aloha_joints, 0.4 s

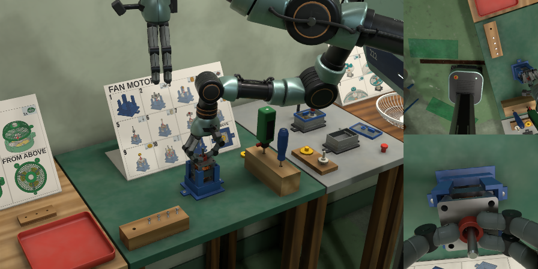R joints 9 14 91 14 -96 -19, 478 -326 103, 6 -1 -100, 95 32 5, 15, tips 0 -18 129, 12 14 130, -12 14 131. L joints 94 -24 22 2 -115 115, 638 -15 545, 0 -1 -100, 1 -100 1, 126, tips 0 75 145, 12 -74 147, -12 -74 147. Torso joints 910. Base. Camera 745 1022 964, -17 -85 -49, -98 18 1
[1.649, -0.411, 0.378, 0.039, -2.011, 2.009, 1.00, 0.000, 0.075, 0.145, 0.012, -0.074, 0.147, -0.012, -0.074, 0.147, 0.149, 0.250, 1.587, 0.243, -1.677, -0.324, 0.12, 0.000, -0.018, 0.129, 0.012, 0.014, 0.130, -0.012, 0.014, 0.131, 0.910, 0.000, 0.000, 0.000]

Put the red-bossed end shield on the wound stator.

[1.649, -0.411, 0.378, 0.039, -2.011, 2.010, 1.00, 0.000, 0.075, 0.145, 0.012, -0.074, 0.147, -0.012, -0.074, 0.147, 0.146, 0.248, 1.584, 0.241, -1.670, -0.324, 0.14, 0.000, -0.020, 0.130, 0.012, 0.015, 0.130, -0.012, 0.016, 0.131, 0.909, 0.000, 0.000, 0.000]
